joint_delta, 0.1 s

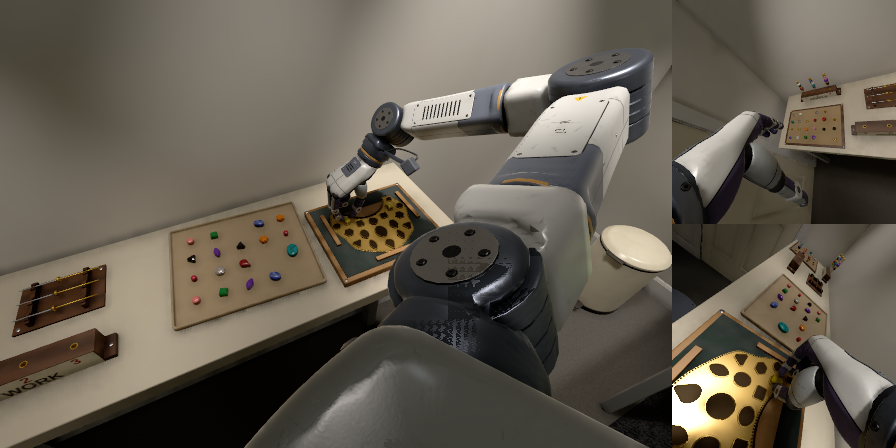R joints 60 104 -88 95 138 -53 -86, 345 -537 47, 0 0 -100, 61 80 0, 6, tips 15 31 124, 16 60 125, 7 44 71, -10 40 64, -22 39 58. L joints 99 52 -62 100 74 -98 43, 568 261 378, 0 0 -100, -100 0 0, 96, tips 15 12 123, 21 -106 124, 4 -106 125, -13 -107 122, -28 -104 102. Torso joints 693. Head -59 46. Camera 92 -69 566, 36 -60 -72, -86 -51 0

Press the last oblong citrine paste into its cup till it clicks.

R501503508500497492506501t500500500i499502500m500500502r500500502l500500501 L500499500500500500500500 E501500
